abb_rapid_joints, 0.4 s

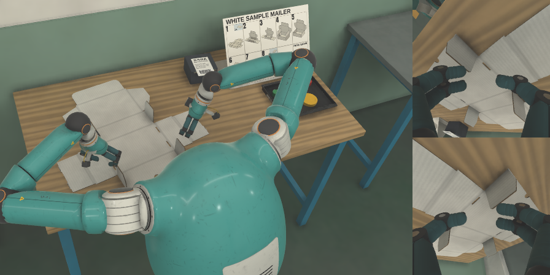R joints 95 82 -86 130 -89 53 111, 397 -168 905, 11 33 -94, -74 66 15, 40, tips 0 -29 129, 12 28 130, -12 28 130. L joints 64 65 -43 124 -94 84 113, 399 147 905, 2 -30 -95, 72 67 -19, 39, tips 0 29 129, 12 -28 130, -12 -28 130. Torso joints 451. Base. Camera -516 472 2123, 52 -42 -75, -54 -83 10
T_ROB_R: MoveAbsJ [95.3,82.4,-86.1,129.8,-89.1,52.8,110.9], vmax, fine, tool0;
T_ROB_R: g_MoveTo 39.7;
T_ROB_R: Set_thumb [0.0,-28.7,129.4];
T_ROB_R: Set_index [11.5,28.1,130.4];
T_ROB_R: Set_middle [-11.5,28.0,130.4];
T_ROB_L: MoveAbsJ [64.1,64.8,-42.5,124.1,-93.9,83.9,112.6], vmax, fine, tool0;
T_ROB_L: g_MoveTo 39.5;
T_ROB_L: Set_thumb [0.0,28.6,129.3];
T_ROB_L: Set_index [11.5,-27.9,130.4];
T_ROB_L: Set_middle [-11.5,-27.9,130.4];
Set_torso [450.6];
Set_base [0.0,0.0,0.0];

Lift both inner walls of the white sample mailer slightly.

T_ROB_R: MoveAbsJ [92.5,86.6,-86.5,126.0,-91.7,52.2,120.2], vmax, fine, tool0;
T_ROB_R: g_MoveTo 40.2;
T_ROB_R: Set_thumb [0.0,-29.4,129.7];
T_ROB_R: Set_index [11.5,28.4,130.5];
T_ROB_R: Set_middle [-11.5,28.4,130.5];
T_ROB_L: MoveAbsJ [62.4,68.5,-41.9,117.5,-93.5,85.1,119.3], vmax, fine, tool0;
T_ROB_L: g_MoveTo 40.6;
T_ROB_L: Set_thumb [0.0,29.6,129.3];
T_ROB_L: Set_index [11.5,-28.3,130.5];
T_ROB_L: Set_middle [-11.5,-28.3,130.5];
Set_base [0.1,0.1,0.0];
